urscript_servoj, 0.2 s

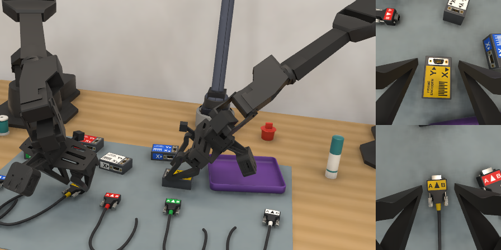R joints 28 35 82 17 82 41, 411 -218 20, -40 13 -91, 31 95 0, 47. L joints 56 32 91 42 30 117, 319 -42 31, 1 -63 -78, -100 -3 1, 59. Camera 1203 120 522, -91 -14 -40, -18 98 6
servoj([0.4836, 0.6031, 1.4293, 0.3040, 1.4283, 0.7078]) # right
rq_move(75) # right
servoj([0.9841, 0.5524, 1.5806, 0.7256, 0.5288, 2.0394]) # left
rq_move(27) # left

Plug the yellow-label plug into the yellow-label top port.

servoj([0.4836, 0.6149, 1.4328, 0.3043, 1.4086, 0.7035]) # right
rq_move(74) # right
servoj([0.9850, 0.5741, 1.5938, 0.7655, 0.5014, 1.9894]) # left
